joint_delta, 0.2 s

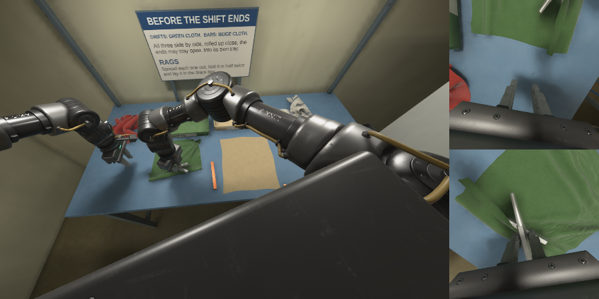R joints 81 -13 -114 66 -67 1 125, 490 59 29, 0 -1 -100, 72 -69 0, 22. L joints 92 23 -122 79 -60 7 40, 584 248 72, 0 0 -100, -95 30 0, 30. Torso joints 837. Base. Head -23 57. Camera 114 -27 670, 50 -21 -84, -39 -92 0

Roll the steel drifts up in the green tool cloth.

R500502501503499499501489 B500500500 E501500
